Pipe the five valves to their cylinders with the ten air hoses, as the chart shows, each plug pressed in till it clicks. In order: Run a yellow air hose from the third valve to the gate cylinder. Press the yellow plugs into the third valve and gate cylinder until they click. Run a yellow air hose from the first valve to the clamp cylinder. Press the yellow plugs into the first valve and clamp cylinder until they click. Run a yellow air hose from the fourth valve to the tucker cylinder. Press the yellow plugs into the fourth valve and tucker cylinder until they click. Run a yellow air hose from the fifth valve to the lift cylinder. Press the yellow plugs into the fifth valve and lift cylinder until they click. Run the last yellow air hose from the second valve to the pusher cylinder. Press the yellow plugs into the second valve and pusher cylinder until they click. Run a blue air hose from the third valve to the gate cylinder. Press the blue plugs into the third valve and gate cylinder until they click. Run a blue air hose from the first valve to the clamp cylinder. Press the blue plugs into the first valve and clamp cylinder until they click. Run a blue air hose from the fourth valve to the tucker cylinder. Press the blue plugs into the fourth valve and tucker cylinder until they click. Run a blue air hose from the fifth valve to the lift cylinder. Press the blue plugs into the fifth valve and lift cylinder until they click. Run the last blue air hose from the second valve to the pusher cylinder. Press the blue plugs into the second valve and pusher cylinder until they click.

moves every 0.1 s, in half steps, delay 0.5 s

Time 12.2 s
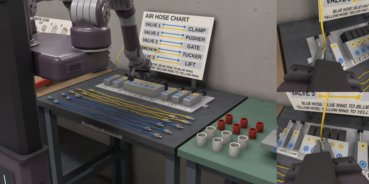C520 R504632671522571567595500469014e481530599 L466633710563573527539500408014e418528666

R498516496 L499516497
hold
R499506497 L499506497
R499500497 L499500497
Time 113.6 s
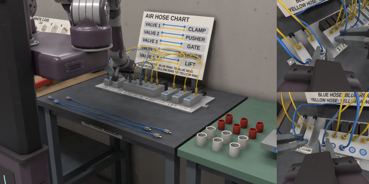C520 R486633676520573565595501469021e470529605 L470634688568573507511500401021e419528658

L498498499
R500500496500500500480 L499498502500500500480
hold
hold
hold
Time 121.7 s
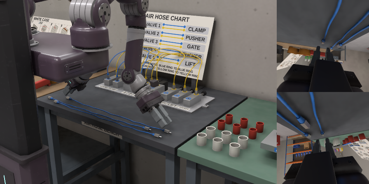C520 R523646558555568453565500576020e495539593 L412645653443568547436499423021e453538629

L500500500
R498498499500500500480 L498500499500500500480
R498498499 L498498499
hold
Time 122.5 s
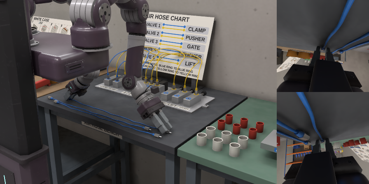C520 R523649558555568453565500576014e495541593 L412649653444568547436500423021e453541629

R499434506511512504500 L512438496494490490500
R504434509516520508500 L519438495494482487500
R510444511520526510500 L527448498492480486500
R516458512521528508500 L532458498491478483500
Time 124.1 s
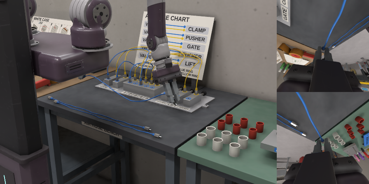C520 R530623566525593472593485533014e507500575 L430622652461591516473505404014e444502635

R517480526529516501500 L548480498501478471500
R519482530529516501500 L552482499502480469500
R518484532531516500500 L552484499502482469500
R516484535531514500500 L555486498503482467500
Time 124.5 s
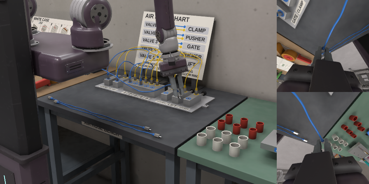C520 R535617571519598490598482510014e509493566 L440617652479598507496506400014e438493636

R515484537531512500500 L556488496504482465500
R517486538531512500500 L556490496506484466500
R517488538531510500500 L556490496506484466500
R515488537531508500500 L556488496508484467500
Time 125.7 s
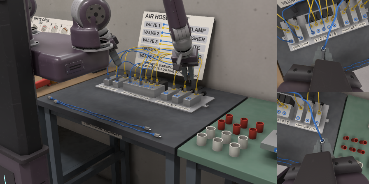C520 R546609594521586546596492473014e509495555 L475608652541589522539504408014e440490631

R513566540503494499500 L533564522501498498500
R510562522501496498500 L517554515
R502554508 L504544505
R497544501498500499500e498550503 L498536499e507526504
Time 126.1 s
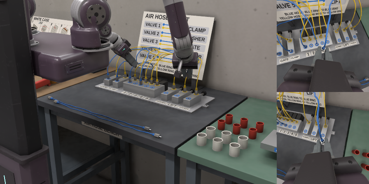C520 R547612609517575564597499475014e513505560 L494612653557576532548501412014e449501628

R496536500 L497528498
R497524501 L498518499
R497510501 L497508501
hold
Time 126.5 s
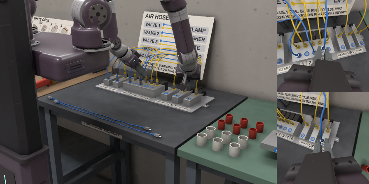C520 R550626619513573568598501481014e518520566 L504625659559573534550500413014e454516630

hold
L497498498
hold
hold
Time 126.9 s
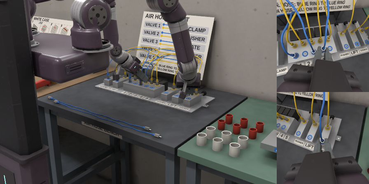C520 R550634619513573567598500481014e518528566 L504631659559573534550500413014e456522631

hold
R497496501
hold
hold
hold
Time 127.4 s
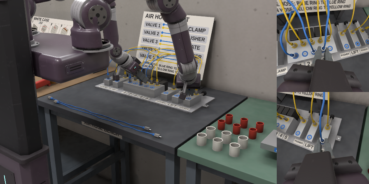C520 R550635619513573567598500481014e518529566 L504632659559573534550500413014e456522631

R493506503502500501500 L500506500499500497500
R491514507503500502500 L500514500500500496500
R494514506 L500514500
R496512502 L500510500
R496512500500500500500 L497512498
R497514498 L494516499
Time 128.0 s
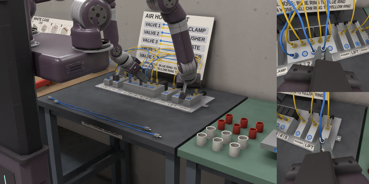C520 R550634620513573567598500481014e518528566 L504632659559573534550500413014e456522631

R497514498 L494516499
R497514498 L494514499
R497506498 L496508500
R497500498 L497500498
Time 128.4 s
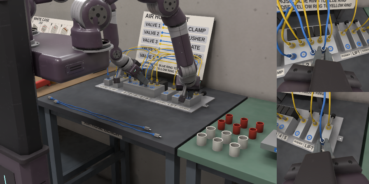C520 R549638621512572568598502481014e518532567 L505635659560572534550500413014e456526631

R497498501
hold
hold
R497498498500500500510 L497500498500500500510
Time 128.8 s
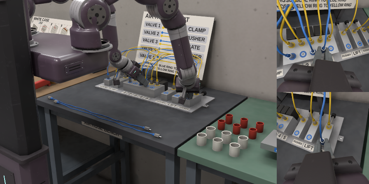C520 R549639621513571569598501481014e519534567 L505636659561571535550500413014e456528632

R497498498500500500507 L497500498500500500507
hold
R497496501
R499490506 L501488503499500502500
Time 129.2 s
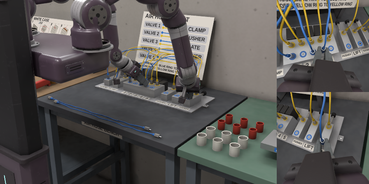C520 R549639621512572568598502481014e519533567 L505636659560572535550500413014e456527631

R500476512 L508476507
R501468514 L512470507
R501472514497500501500 L510474506499500502500
R500480512 L507480504
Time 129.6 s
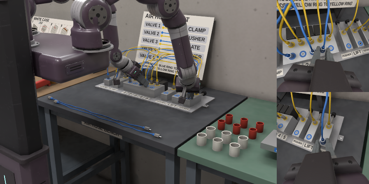C520 R549639621512572568598502481021e519533567 L505636659560572535550500413021e456527631

L501490503
hold
hold
hold
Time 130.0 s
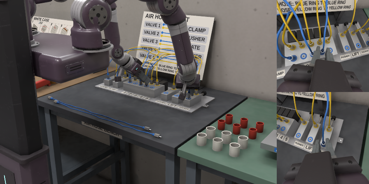C520 R550635623512572568598502481021e518530568 L506633660560573534550500413021e456524631

hold
hold
L497500501
hold
hold
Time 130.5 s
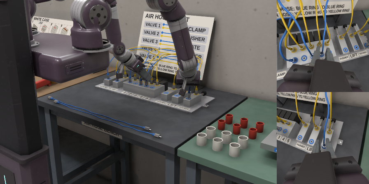C520 R550633624512573567598502481021e518528569 L508630661559573534550500413021e456522631

hold
R500498500
R500498500500500500480 L497498501500500500480
L499498502
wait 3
R494500499 L497500498
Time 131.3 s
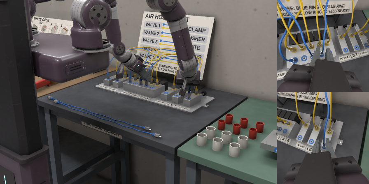C520 R550633624512573567598502481021e518528569 L508630661559573534550500413021e456522631

R492504498 L493504496
R493510496 L491512495
R491520495 L491520495
R491524495 L493524496
R493526496 L495528497
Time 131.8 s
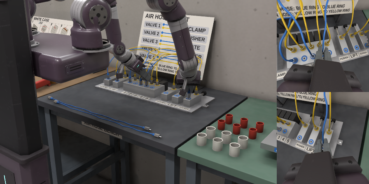C520 R550633624512573567598502481009e518528569 L508630661559573534550500413009e456522631

R497522501 L497522501
R496520500
R496510500 L497510501
R497502501 L497502501
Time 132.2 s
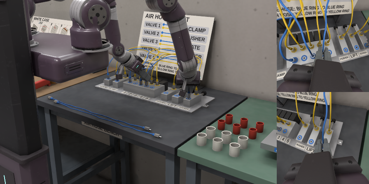C520 R550633624513572568598501481009e518529569 L507631661560572535550500413009e456523631

R497496501 L499496502
R497494501 L499494502
R497492501
hold
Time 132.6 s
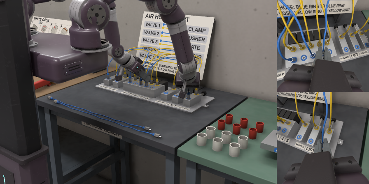C520 R550634624513572569598501481009e518530569 L507632661561571535550500413009e456524632

hold
hold
R497494501501500498516 L498494499501500498515
L498494499
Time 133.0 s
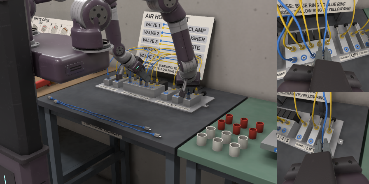C520 R550634624512573567598502481009e518529569 L507632661559574534550500413009e456523631

hold
hold
R496498495 L494496499
R492482479 L478480489
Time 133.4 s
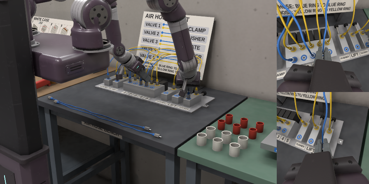C520 R550634624512573567598502481009e518528569 L507632661559574534550500413009e456523631

R487464460497498501500 L460464481499500502500
R481456447489494496500 L442458477497506510500
R477458442479488492500 L429460478492512521500
R471470448471484490500 L424472487490514529500
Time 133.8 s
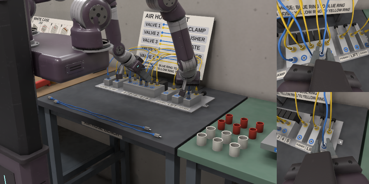C520 R550633624512573567598501481025e518528569 L507631661559573534550500413024e456523631

R467482457468482490500 L420484494489516531500
R465492461467482489500 L417492499489516533500
R464496462465482488500 L416498501489516533500
R462496463467482489500 L414498500491516534500
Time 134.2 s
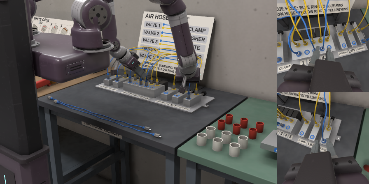C520 R548627617512575565598500482025e517520565 L500625657557575532548501412024e453514631

R463494461468482488500 L414498500491516534500
R464496462468482488500 L417498499492516533500
R465496465468484490500 L422498502495516532500
R469498470473486491500 L434500500495514527500
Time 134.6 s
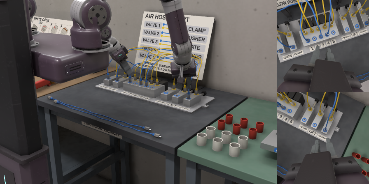C520 R542623606512587549599489496025e512509564 L483621655543588520538503407024e446502634

R477498477479488492500 L447500499496512523500
R480498479481490493500 L452500499498512520500
R478498478481490493500 L452500499498512520500
R473498475479488492500 L443498498497516524500
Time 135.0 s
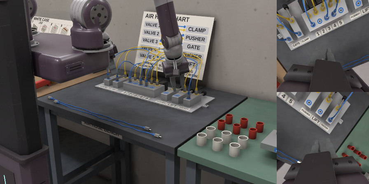C520 R535622598515594529597481513025e505503566 L466620655522597510525504403024e440497638

R469496470475486492500 L433498499497520528500
R466496468471486490500 L426498500499520529500
R466498468471484490500 L426498500500522531500
R467498466471484490500e480500530 L424500499502524532500e503504502
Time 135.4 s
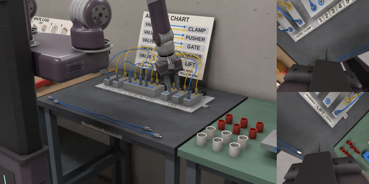C520 R530622593519597514594478526025e500501568 L454620655506600506515505401024e439495641

R468498467471484490500e479502534 L424502499502526532500e508512507
R467504469471484490500e476512532 L427506498505526531500e509510505
R469510470471486490500 L429510497506526529500e516528505
R469514470473486491500 L429514497507526527500
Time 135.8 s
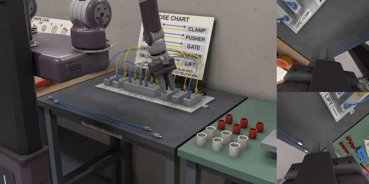C520 R524621587525597499589477539025e494500570 L440620655488599504500504400024e437495642

R471518471473486491500 L432518497509528528500
R471526471473486491500 L436524499510528527500
R473528472474484489500 L440530499511528525500
R473532475476484490500 L443532498512530523500
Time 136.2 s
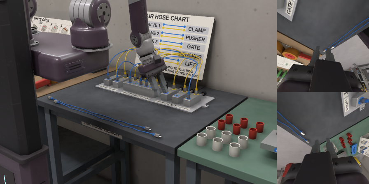C520 R518621580534592482581480555025e489500576 L424620655468594510480503402024e438497644

R475534476475486492500 L444534497512530523500
R475536476476486493500 L445536498513528522500
R475536476479488492500 L446536496512526519500
R477532477485492494500 L451532496509512512500
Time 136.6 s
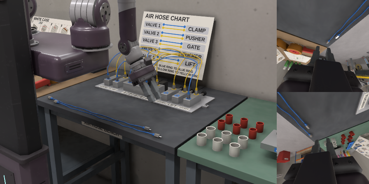C520 R512626573543584468574487566025e483508584 L410625655453585522460502408024e442507645

R481528482492496498500 L455528497506498506500
R488516488 L472516497
L490504497502498501500
R499500497
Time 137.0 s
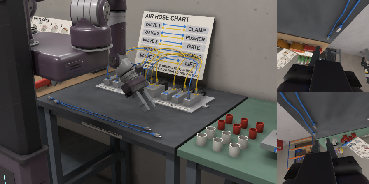C520 R507633568554573458565496576025e475521592 L398632655445574540442500419024e446524645

hold
hold
hold
hold
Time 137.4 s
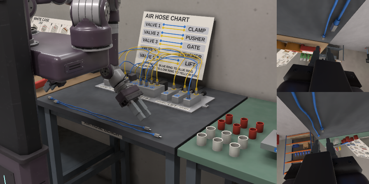C520 R503639564558568455562500579025e470530594 L389638655442569545439500421024e444536647

R499500497 L501500498
hold
hold
hold
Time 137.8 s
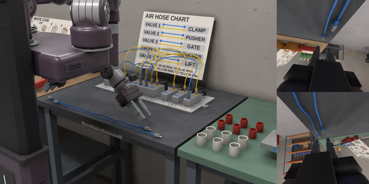C520 R503639564557568455562500579025e470530594 L389638654442568545439500421024e444536647

R503522502500500500496 L503524499500500500496
R507546504 L505548503
R505546503 L505546503
R502532501 L503532499
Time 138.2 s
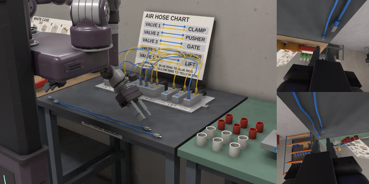C520 R503639564557568455562500579025e470530594 L390638654442568545439500421024e444537647

R498516499 L500518496
R498506496 L498506496
R499502497 L499500497
hold
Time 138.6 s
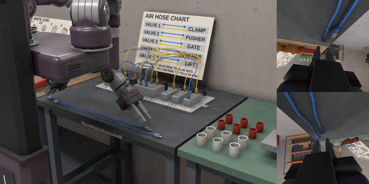C520 R504644564557568455562500579021e471536595 L390644655442568545439500421020e444542647

hold
R500498500500500500480 L500498500500500500480
hold
hold
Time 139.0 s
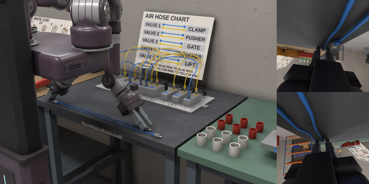C520 R504649565557568455562500579021e471540595 L390649655442568545439500421020e444546646

hold
R499496497 L499496497
R497476498503500499500 L500478496
R495454501504502500500 L503456495
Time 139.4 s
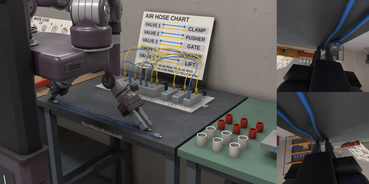C520 R504649565557568455562500579014e471540595 L391649655442568544439500421014e444546646

R500438504510506503500 L513440494501490505500
R506430506516510508500 L522432494501480510500
R518436506523514509500 L536438494500472507500
R528450508525516508500 L548450494501468503500
R530462509524514507500 L549462497498466499500
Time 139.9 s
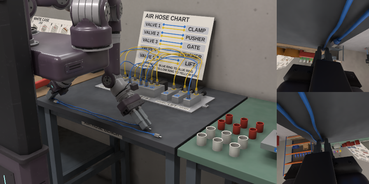C520 R504647565557569456562499579014e471538594 L391647655442568545439500421014e445544646

R527470509523512509500 L545472499497464493500
R521478508521512508500 L539480498497464489500
R519480507518510506500 L533482499498464487500
R518482506516510505500 L529484499498464487500
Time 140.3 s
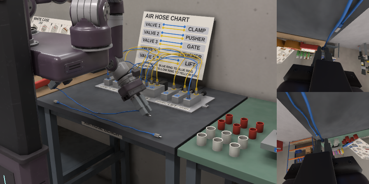C520 R505634567551577461567493574014e475520590 L395634654434566537449498414014e449530643

R516484505516508505500 L529484499498464487500
R514484504514508504500 L524486498500464488500
R514484504511506504500 L522486499500464488500
R513486505511506504500 L522488499501464487500
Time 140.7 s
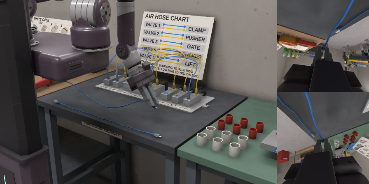C520 R512627569541587472575486564014e485507579 L406626653430569516476498403014e447517644

R513486505514508504500 L522488499504466486500
R514486504514508504500 L523486500504466486500
R514486504513508505500 L524484498503466483500
R516484505515508506500 L525484497506468482500
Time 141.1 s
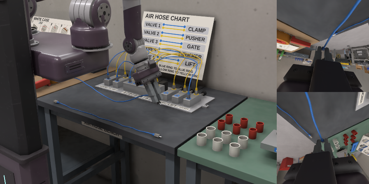C520 R515624571536591478579482558014e487503574 L411624653434575500499499400014e444512646

R516484505518508506500 L529484499507468481500
R516484508518508506500 L530484497508470479500
R518484509518510506500 L532484498511472478500
R521484512519512507500 L538482499513474478500
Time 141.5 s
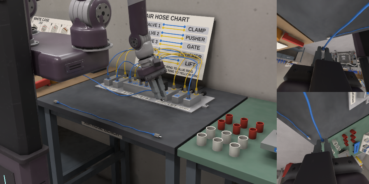C520 R518621572531594486583480551014e490498568 L417621653445582484528500404014e438506650

R521482515521510508500 L543482498514476476500
R525482517523510509500 L550484498517482475500
R529482522525512508500 L558484497518488474500
R529484526525514508500 L565484497519492472500
